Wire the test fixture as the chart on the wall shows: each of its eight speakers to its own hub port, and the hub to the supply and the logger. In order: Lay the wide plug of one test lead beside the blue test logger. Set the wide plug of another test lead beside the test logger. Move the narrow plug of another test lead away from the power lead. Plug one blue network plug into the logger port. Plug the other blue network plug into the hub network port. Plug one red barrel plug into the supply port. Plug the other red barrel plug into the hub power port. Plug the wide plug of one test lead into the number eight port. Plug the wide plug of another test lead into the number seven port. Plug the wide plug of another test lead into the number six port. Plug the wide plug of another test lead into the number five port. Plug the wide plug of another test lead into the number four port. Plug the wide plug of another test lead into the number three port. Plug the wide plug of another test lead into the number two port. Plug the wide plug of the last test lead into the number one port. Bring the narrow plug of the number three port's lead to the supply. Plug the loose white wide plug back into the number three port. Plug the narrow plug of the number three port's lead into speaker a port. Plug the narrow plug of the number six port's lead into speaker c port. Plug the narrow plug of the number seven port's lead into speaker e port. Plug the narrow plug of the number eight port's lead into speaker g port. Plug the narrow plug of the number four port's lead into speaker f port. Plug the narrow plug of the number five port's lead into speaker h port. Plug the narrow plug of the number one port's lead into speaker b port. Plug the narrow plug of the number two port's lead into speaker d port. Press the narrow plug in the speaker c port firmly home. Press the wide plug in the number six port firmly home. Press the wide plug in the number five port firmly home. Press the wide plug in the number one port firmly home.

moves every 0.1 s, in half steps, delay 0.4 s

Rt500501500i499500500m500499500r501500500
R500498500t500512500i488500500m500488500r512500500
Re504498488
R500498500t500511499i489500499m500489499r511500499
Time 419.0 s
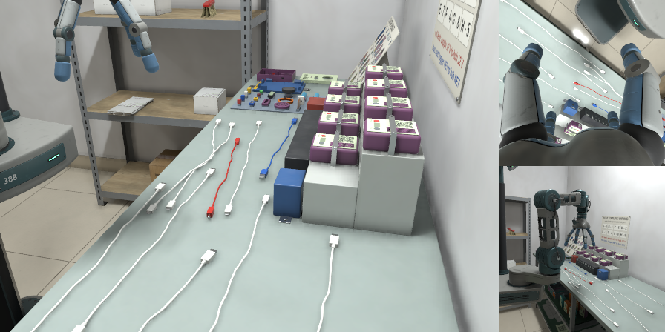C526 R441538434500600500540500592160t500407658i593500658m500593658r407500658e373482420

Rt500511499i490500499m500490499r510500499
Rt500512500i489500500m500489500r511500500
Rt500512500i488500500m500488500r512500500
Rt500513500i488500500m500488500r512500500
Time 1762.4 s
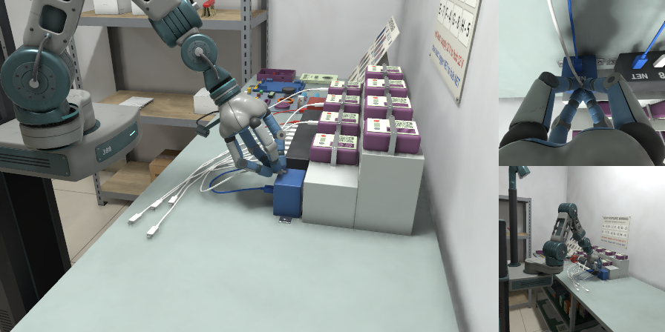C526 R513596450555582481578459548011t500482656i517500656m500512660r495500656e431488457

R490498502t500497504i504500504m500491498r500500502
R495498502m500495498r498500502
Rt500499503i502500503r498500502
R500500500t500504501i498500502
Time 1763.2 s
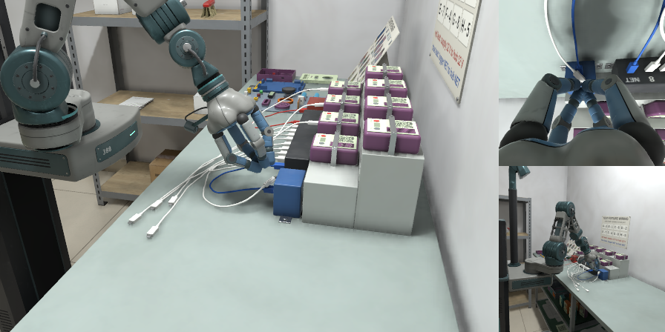C526 R507594452554582481578460548010t500484658i513500657m500513661r495500657e426487456

R496500498t500490499i513500499m500511497r482500500
R490498493t500488498i514500499m500512497r482500500
R483496485500496500500t500490499m500510498
R478496477501492503500
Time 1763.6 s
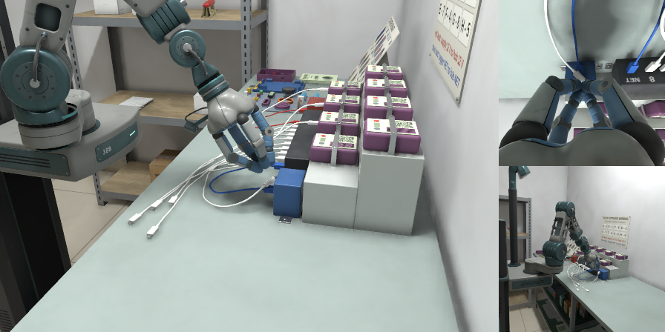C526 R507595452554582481578460548008t500487659i510500659m500513661r493500658e427487456

R476500472502482505500t500499500r498500500
R475504469503474508500
R476506468503468508500
R478506468503464508500
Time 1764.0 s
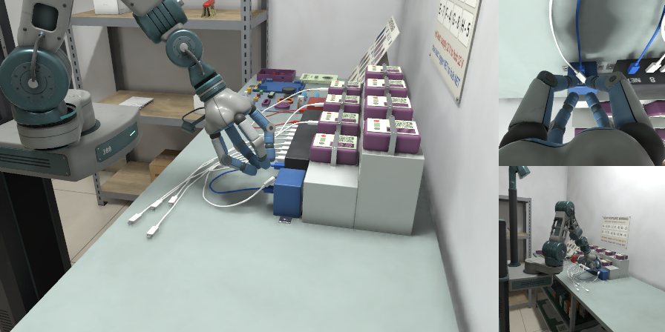C526 R506594450554582482577460549028t500476658i523500658m500523658r477500658e424486455

R481506468502464510500
R481506470500466509500
R485504477501472507500
R489502483500480504500
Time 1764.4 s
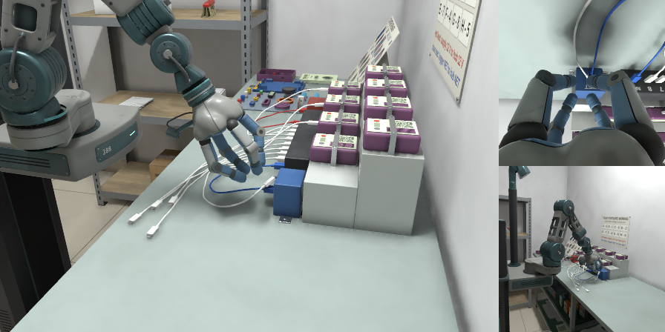C526 R500595444553585492570463561031t500475658i524500658m500525658r475500658e418486449

R494502490501490503500
hold
R501500498500500500500
hold
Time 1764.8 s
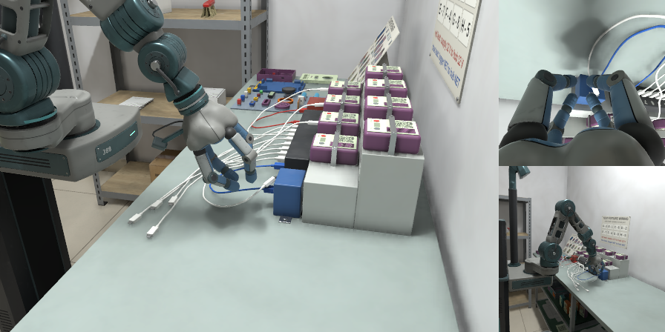C526 R496596438547588505554466577031t500475658i524500658m500525658r475500658e416487443

R500500500
R501504503501502498500
R504510506
R507520513500506496500e510510503
R510530521500510491500
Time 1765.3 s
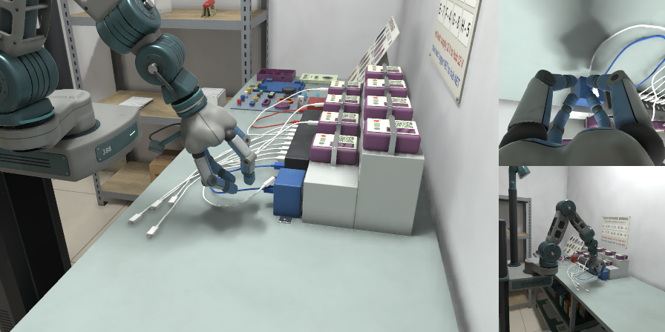C526 R495596437547588507552467579031t500475658i524500658m500525658r475500658e416487442

R511532523501510489500
R512534520500508491500
R507532513501506494500
R501528507
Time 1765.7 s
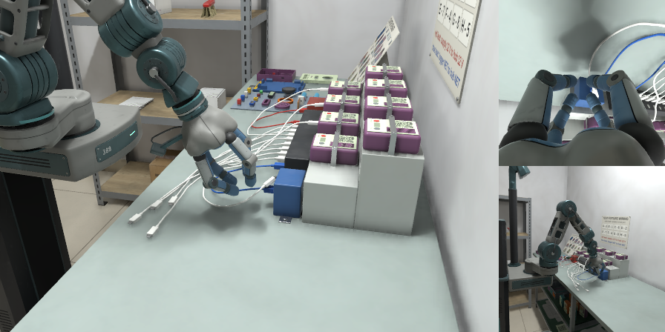C526 R496599439548587506553466578031t500475658i524500658m500525658r475500658e418488442

R500524504
R502522501
R500516500
R500510500
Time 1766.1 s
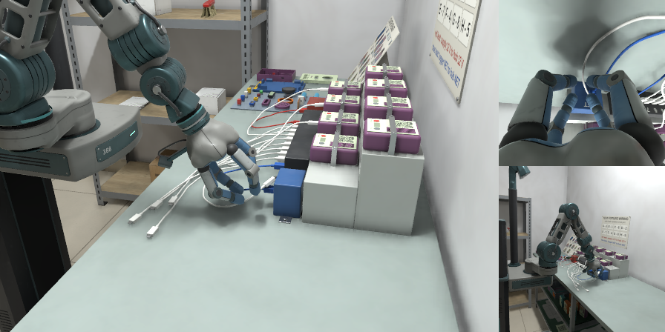C526 R499606442554584503555462574031t500475658i524500658m500525658r475500658e424490444

R500506500
hold
hold
Rt500505500i497500500
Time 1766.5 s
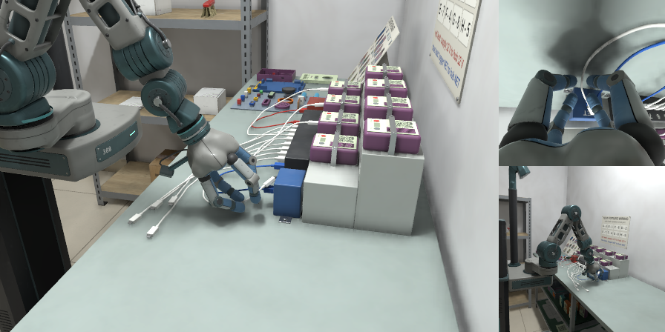C526 R499610443554584503555461574031t500475658i524500658m500525658r475500658e428493443

Rt500507502i495500501
Rt500507502
Rt500509500i495500500
Rt500511497i495500500
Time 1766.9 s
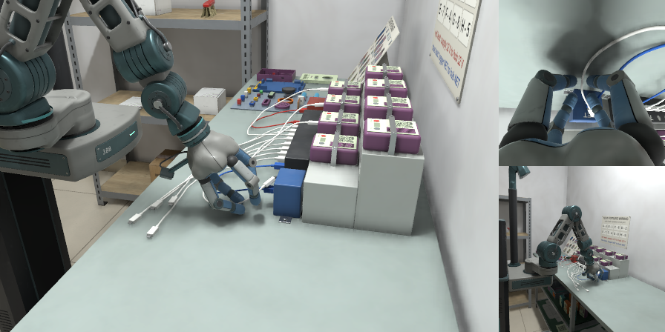C526 R499611443554584503555461574031t500475658i524500658m500525658r475500658e429493443

Ri494500500
Ri494500499
Ri492500498
Ri492500497
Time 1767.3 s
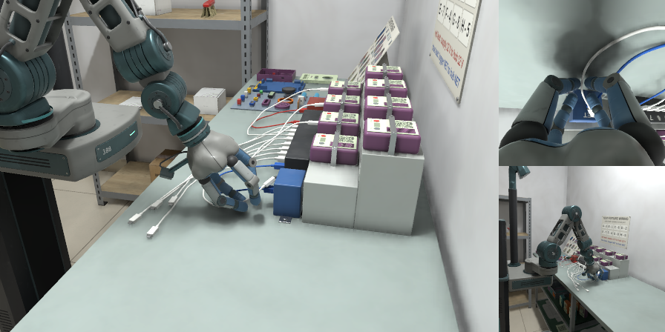C526 R499611443554584503555461574018t500488658i518500659m500525658r475500658e429493443

hold
hold
R497498501498502499500
R496494500
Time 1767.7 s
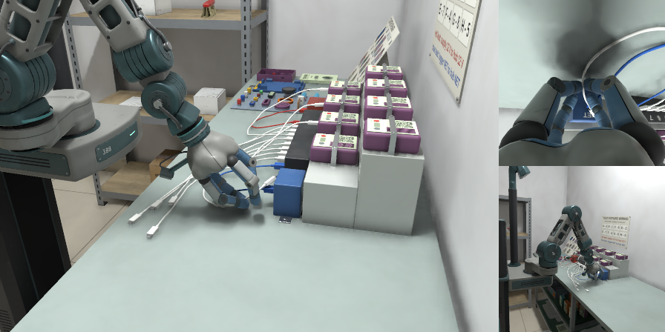C526 R499611443554584503555461574015t500491657i514500659m500525658r475500658e429493443

R492488498500504500500
R487484495500506500500
R484482496500510500500m500499500
R484484496499514502500
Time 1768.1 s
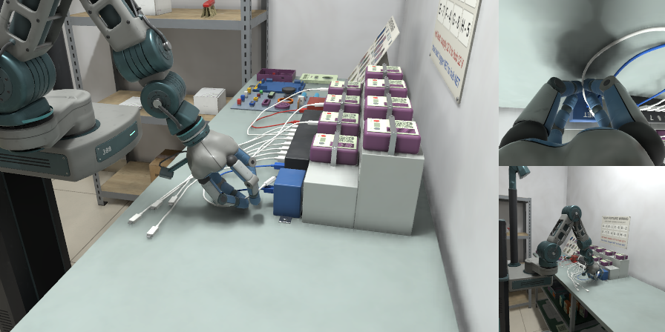C526 R498611443555584502556462574015t500491657i514500659m500525658r475500658e429493444

R483486494500522504500e472492515
R480488494501530507500e468494522
R480488494501534507500e476498521
R480490494502536505500
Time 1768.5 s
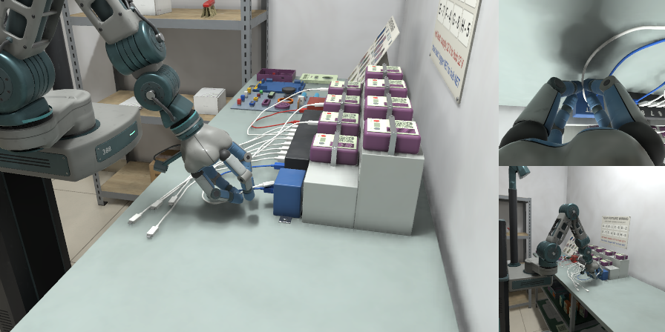C526 R496607442555584499560462570015t500491657i514500659m500525658r475500658e425491445

R481494493502534505500
R483494494501530507500
R487494495500524504500
R493496496501516503500
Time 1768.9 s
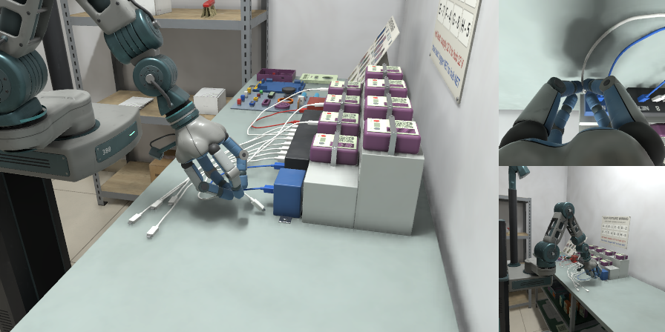C526 R491605440549586488575464555015t500491657i514500659m500525658r475500658e419489449

R496498498501508503500
hold
hold
hold
